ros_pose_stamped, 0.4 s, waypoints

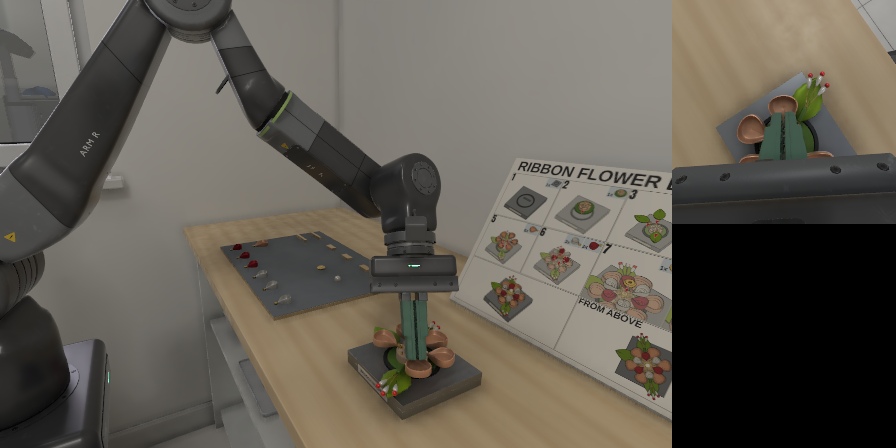R 544 -256 53, -21 -41 -89, -88 47 -1, 2. Base. Camera 247 -600 346, 45 85 -27, 88 -47 -1
pose: {position: {x: 0.5438, y: -0.2565, z: 0.0530}, orientation: {x: 0.497, y: -0.835, z: 0.124, w: 0.200}}
gripper: {position: 0.0022}
base: {forward: 0.0000, left: 0.0000, turn_left: 0.000}

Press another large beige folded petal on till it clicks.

pose: {position: {x: 0.5441, y: -0.2548, z: 0.0735}, orientation: {x: 0.501, y: -0.834, z: 0.119, w: 0.199}}
gripper: {position: 0.0422}
base: {forward: 0.0000, left: -0.0001, turn_left: 0.000}
